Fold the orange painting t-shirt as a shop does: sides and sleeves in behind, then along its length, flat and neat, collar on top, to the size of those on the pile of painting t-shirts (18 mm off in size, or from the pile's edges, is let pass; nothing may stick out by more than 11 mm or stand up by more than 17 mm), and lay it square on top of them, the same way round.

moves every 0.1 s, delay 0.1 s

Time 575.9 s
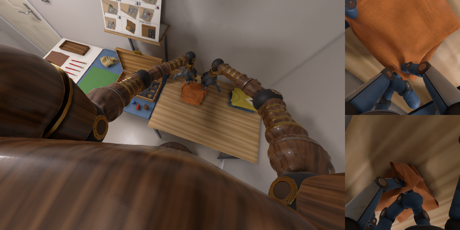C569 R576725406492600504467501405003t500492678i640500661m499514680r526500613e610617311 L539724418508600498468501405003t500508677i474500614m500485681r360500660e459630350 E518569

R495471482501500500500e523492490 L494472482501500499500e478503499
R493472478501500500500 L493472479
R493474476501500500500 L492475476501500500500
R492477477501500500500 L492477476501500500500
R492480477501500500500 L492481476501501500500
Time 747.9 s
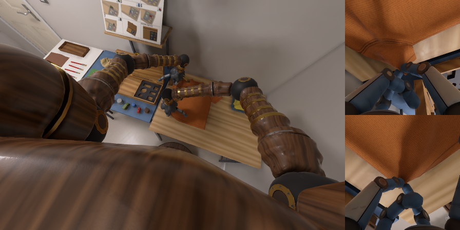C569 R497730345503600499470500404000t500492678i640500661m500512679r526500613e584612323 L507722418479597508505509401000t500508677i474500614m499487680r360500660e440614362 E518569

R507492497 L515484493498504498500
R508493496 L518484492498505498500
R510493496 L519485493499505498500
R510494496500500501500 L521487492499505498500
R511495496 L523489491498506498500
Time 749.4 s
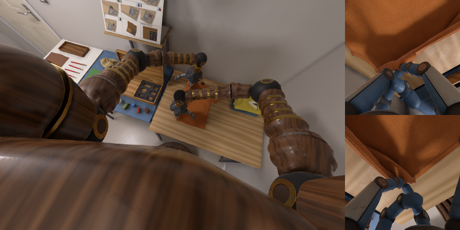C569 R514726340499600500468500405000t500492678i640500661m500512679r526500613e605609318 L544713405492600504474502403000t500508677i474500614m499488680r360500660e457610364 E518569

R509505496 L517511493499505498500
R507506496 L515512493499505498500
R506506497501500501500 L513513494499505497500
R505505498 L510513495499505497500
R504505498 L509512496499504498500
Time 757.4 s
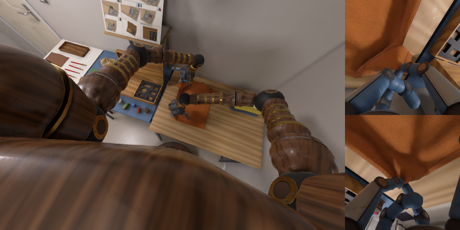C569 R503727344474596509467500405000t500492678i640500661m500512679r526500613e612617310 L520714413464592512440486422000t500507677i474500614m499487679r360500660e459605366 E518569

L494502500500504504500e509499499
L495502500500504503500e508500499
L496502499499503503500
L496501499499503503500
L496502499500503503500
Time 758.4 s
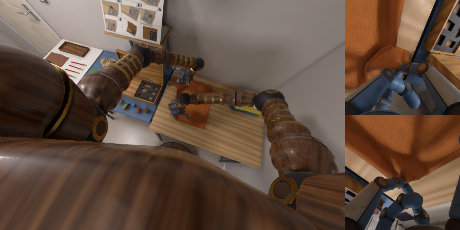C569 R503727344474596509467500405000t500492678i640500661m500512679r526500613e612617310 L516717414455588514433478429000t500507677i474500614m499487679r360500660e464604366 E518569

R503500498 L512494496501501498500
R503500498 L514495495501501498500
R503500498 L514495495501501498500
R503499498499500499500 L515496495501501497500
R503499498 L516496495501500497500
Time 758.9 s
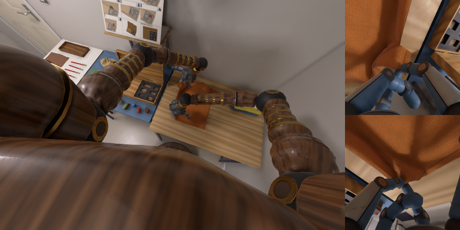C569 R505728343474596509467500406000t500492678i640500661m500512679r526500613e613616309 L523714413459590517431481430000t500507677i474500614m499487679r360500660e466604366 E518569

R504500498 L517497495501500497500e513500498
R504501498 L518499494501501497500e514499498
R504500498 L520501494501502497500
R504500498 L520502494501502497500
R504500498500500499500 L519504494501501497500
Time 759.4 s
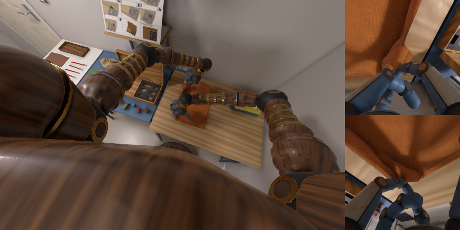C569 R507728343475596508467499406000t500492678i640500661m500512679r526500613e614616309 L533714411464591519429486431000t500507677i474500614m499487679r360500660e470603365 E518569

R503501498 L519506494502501497500
R503501499 L518507494502501497500
R503501499 L517506495501501497500
R503501499500500499500 L515507495501501497500
R503502498 L514508495502501497500e513505494
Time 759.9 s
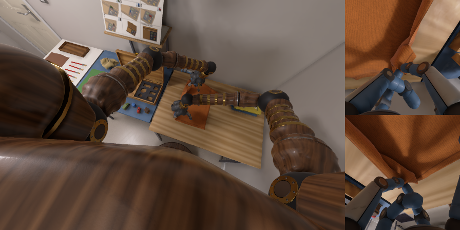C569 R509729343476597508467500406000t500492678i640500661m500512679r526500613e615616309 L544718408469593521427491432000t500507677i474500614m499487679r360500660e477606362 E518569

R502502498 L512509495502501497500e512504495
R502501499 L511509495501501497500
R502501499 L509509495501501497500
R502502499 L508509497501501498500
L506508497501501498500
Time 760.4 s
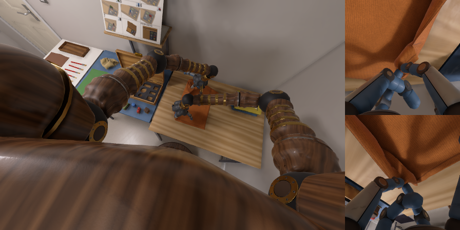C569 R510729343476597508467500406000t500492678i640500661m500512679r526500613e616616308 L551723406474594524426496433000t500507677i474500614m499487679r360500660e481608360 E518569

R501501499 L505507497
R501500499500500499500 L503504498
hold
hold
R499500499
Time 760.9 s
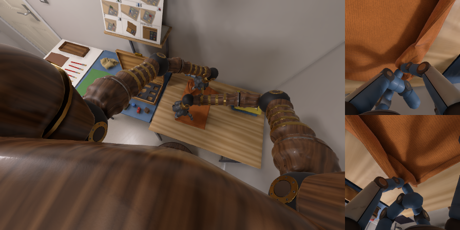C569 R511730343477597508467500406000t500492678i640500661m500512679r526500613e616616308 L554726406476594525425498434000t500507677i474500614m499487679r360500660e484611358 E518569

hold
hold
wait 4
R502498498500500502500
R504497497501500504500
R505496497502500505500
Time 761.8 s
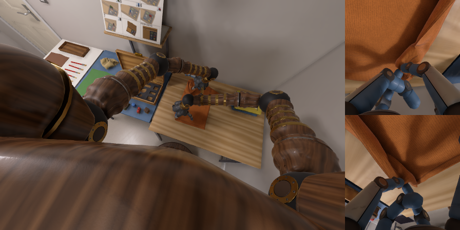C569 R512730342476597508467500406000t500492678i640500661m500512679r526500613e617616308 L554726406476594525425498434000t500507677i474500614m499487679r360500660e484611358 E518569

R504497497502500504500
R502498498
R500499499500500501500
hold
hold
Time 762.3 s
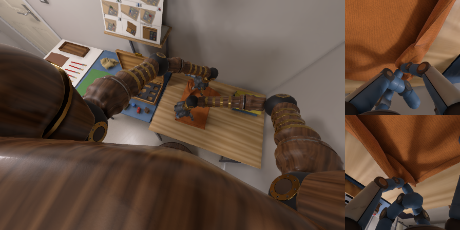C569 R513729342470595510467500406000t500492678i640500661m500512679r526500613e622616304 L553726406476594525425498434000t500507677i474500614m499487679r360500660e483611358 E518569

hold
Rt500490502m500505500
hold
Rt500490502
Rt500490502m500505501
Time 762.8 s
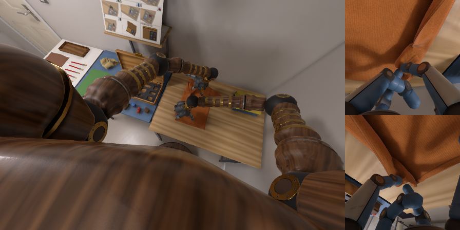C569 R513729342470595510467500406012t500483679i640500661m500515679r526500613e622616304 L553726406476594525425498434000t500507677i474500614m499487679r360500660e483611358 E518569

Rt500490501m500505500
Rt500490501m500505500
Rt500496499m500505500
Rt500500498m500505500
Rt500503497m500505500
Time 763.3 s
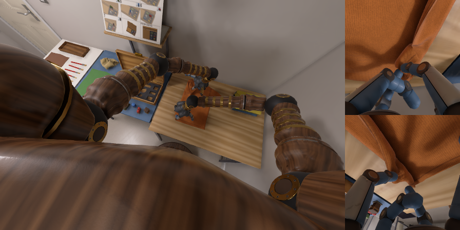C569 R513729342470595510467500406031t500472680i640500661m500522679r526500613e622616304 L553726406476594525425498434000t500507677i474500614m499487679r360500660e483611358 E518569

Rt500504497m500505500
hold
hold
hold
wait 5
R498494500499500498500
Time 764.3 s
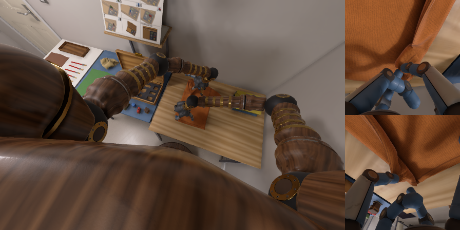C569 R513729342470595510467500406032t500476676i640500661m500527679r526500613e622616304 L553726406476594525425498434000t500507677i474500614m499487679r360500660e483611358 E518569

R497489501499500496500
R496488502499500495500
R495490503498500495500
R492494506498500494500
R489497508498500493500
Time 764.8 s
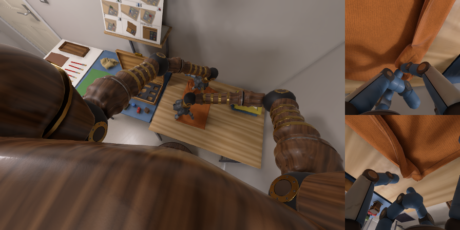C569 R512724343476597508467499406032t500476676i640500661m500527679r526500613e618613309 L554726406476594525425498434000t500507677i474500614m499487679r360500660e483611358 E518569

R485499508498500493500
R483500510498500493500
R484501508498500493500
R487502507498500493500
R489506505498500494500e472497512
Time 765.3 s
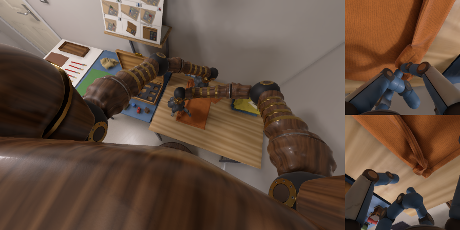C569 R505724348489599503467500406032t500476676i640500661m500527679r526500613e603611318 L554726406476594525425498434000t500507677i474500614m499487679r360500660e484611358 E518569

R491509504498500494500
R493509503499500495500
R495508501500500496500
R497504500500500498500
hold
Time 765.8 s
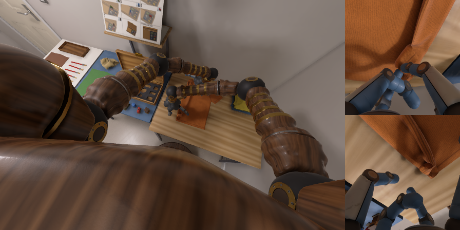C569 R501729350499600500467500406032t500476676i640500661m500527679r526500613e590611322 L554727405476594525425498434000t500507677i474500614m499487679r360500660e484611357 E518569

hold
hold
Rt500505503m500495500
hold
Rt500507501m500495500
